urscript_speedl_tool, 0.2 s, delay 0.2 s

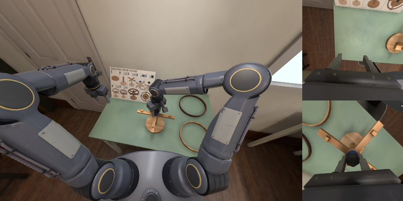R 32 574 355, 0 100 0, -85 0 -53, 39. L -306 503 397, 0 100 0, 98 0 -18, 67. Base. Camera 764, 0 79 62, 100 0 0

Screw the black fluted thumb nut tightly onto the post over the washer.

speedl(in_tool([-0.001, 0.001, 0.002, 0.00, 0.00, 2.24]), a=5) # right
rq_move(188) # right
speedl(in_tool([0.000, 0.000, 0.000, 0.00, 0.00, 0.00]), a=5) # left
rq_move(99) # left
set_base([0.000, 0.000, 0.00])
